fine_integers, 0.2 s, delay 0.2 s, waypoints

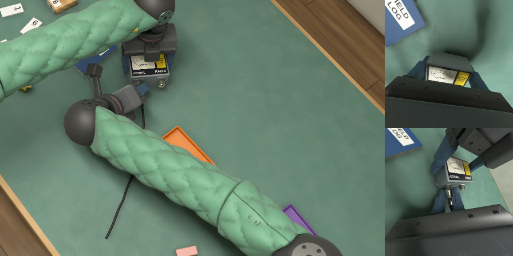R 922 -204 30, 76 -32 -56, 25 -66 71, 17. L 990 -206 28, -7 -3 -100, 37 -93 0, 85. Camera 286 -304 1184, 45 -3 -89, 21 -97 13
92201,-20443,2993,22202,7308,9334,1695,98971,-20639,2833,30677,5908,-1119,8487

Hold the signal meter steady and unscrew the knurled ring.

92177,-20438,2665,20669,7574,9042,0,98967,-20556,2679,30671,6176,-1018,7485
